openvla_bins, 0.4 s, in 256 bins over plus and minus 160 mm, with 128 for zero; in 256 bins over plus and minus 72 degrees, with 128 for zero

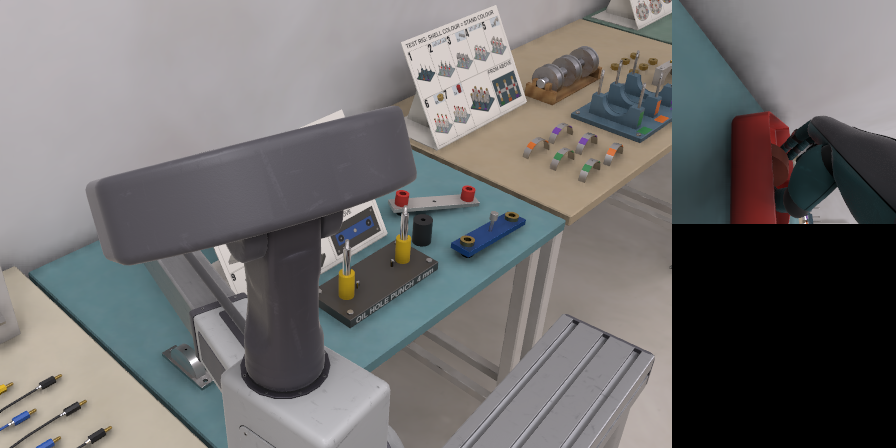R -315 -30 1798, 62 42 66, -16 -76 63, 47, tips 14 17 123, 21 78 123, 4 78 123, -13 79 119, -28 80 107. Base. Camera 1858, 0 -82 -57

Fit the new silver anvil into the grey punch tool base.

128 111 116 128 128 128 129 128 129 127 128 128 128 128 128 128 128 128 128 128 128 128 128 128 128
